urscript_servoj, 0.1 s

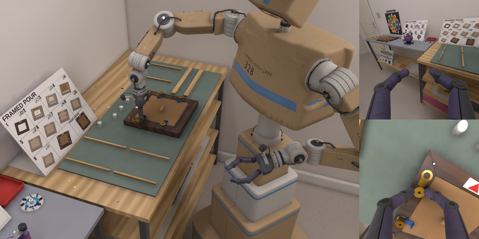R joints 89 41 -126 74 -55 9 -119, 420 -408 862, -1 0 -100, -43 -90 1, 18, tips 0 -18 146, 0 17 146. L joints -22 41 -49 131 38 -16 98, 332 180 969, 90 -33 -27, -35 -94 0, 42, tips 0 30 146, 0 -29 147. Torso joints 584. Base. Camera 969 905 1937, -40 -69 -61, -87 50 1
servoj([1.5615, 0.7203, -2.1930, 1.2926, -0.9589, 0.1487, -2.0779]) # right
rq_move(218) # right
set_thumb([0.000, -0.018, 0.146]) # right
set_index([0.000, 0.017, 0.146]) # right
servoj([-0.3775, 0.7107, -0.8634, 2.2911, 0.6584, -0.2872, 1.7031]) # left
rq_move(170) # left
set_thumb([0.000, 0.030, 0.146]) # left
set_index([0.000, -0.029, 0.147]) # left
set_torso([0.584])
set_base([0.000, 0.000, 0.0000])

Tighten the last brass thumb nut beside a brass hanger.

servoj([1.5130, 0.7413, -2.0821, 1.2829, -1.0279, 0.0966, -1.6740]) # right
rq_move(248) # right
set_thumb([0.000, -0.002, 0.139]) # right
set_index([0.000, -0.005, 0.135]) # right
rq_move(169) # left
set_index([0.000, -0.030, 0.147]) # left
